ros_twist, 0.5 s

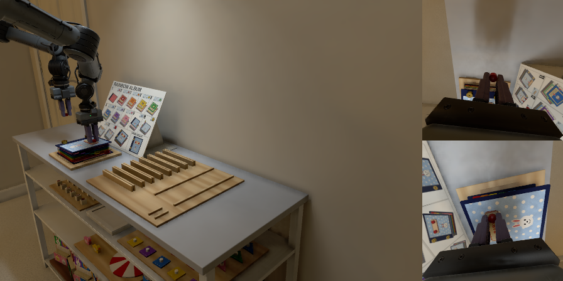R 435 -39 79, 0 -3 -100, -100 2 0, 17. L 431 190 151, 0 0 -100, 100 -9 0, 17. Base. Camera -172 -1352 555, 67 66 -34, 70 -71 -1

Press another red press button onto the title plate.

right_twist: {linear: {x: 0.001, y: -0.002, z: -0.004}, angular: {x: -0.01, y: 0.01, z: 0.00}}
right_gripper: {position: 0.009}
left_twist: {linear: {x: 0.000, y: 0.000, z: 0.000}, angular: {x: 0.00, y: 0.00, z: 0.00}}
left_gripper: {position: 0.012}
cmd_vel: {linear: {x: 0.000, y: 0.000}, angular: {z: 0.000}}
